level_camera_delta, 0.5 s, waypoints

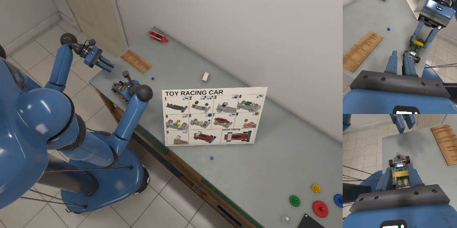R -266 939 595, -59 62 51, 65 0 76, 42. L -332 903 697, 77 57 -28, -34 0 -94, 18. Base. Camera 1002, -2 90 43, 100 2 0

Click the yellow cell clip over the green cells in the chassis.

R498515499496497486490 L500500500 B500500500
